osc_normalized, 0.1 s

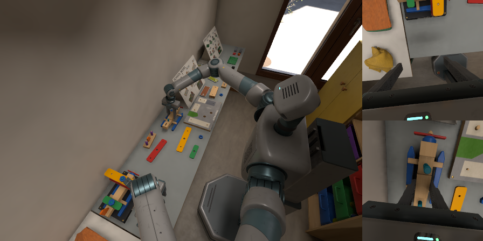R 669 -293 60, 0 0 -100, -100 6 0, 40. L 430 393 298, 0 0 -100, 0 -100 0, 128. Base. Camera 273 511 1052, 24 -60 -76, -93 -36 0

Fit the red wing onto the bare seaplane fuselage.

[0.000, -0.001, -0.004, 0.000, 0.000, 0.000, 0.11, 0.000, 0.000, 0.000, 0.000, 0.000, 0.000, -1.00, 0.000, 0.000, 0.000]
